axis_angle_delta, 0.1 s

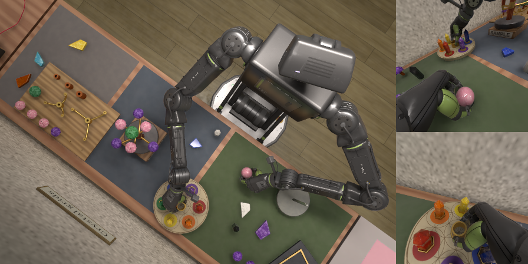R 654 -26 48, 8 41 -91, 99 -15 2, 22, tips 15 19 124, 16 68 125, 7 45 62, -11 43 56, -22 42 51. L 361 131 37, -12 -35 -93, -94 33 0, 29, tips 15 -16 124, 15 -76 125, 6 -45 62, -10 -43 56, -22 -42 51. Base. Camera 443 -87 1452, -7 -5 -100, -60 80 0

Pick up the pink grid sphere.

right position: 0.0 -0.1 0.5; rotation: -0.38 0.86 -0.34 0.2; gripper: 0.7; thumb: 0.1 1.5 -0.3; index: 0.1 -1.4 -0.4; middle: 0.0 0.0 0.0; ring: 0.0 0.0 0.0; little: 0.1 0.0 0.0
left position: 0.0 0.0 0.0; gripper: 1.4; thumb: 0.1 -1.5 -0.2; index: 0.1 1.6 -0.3; middle: 0.0 0.0 0.0; ring: 0.0 0.0 0.0; little: 0.0 0.0 0.0
base: 0.0 0.0 0.0
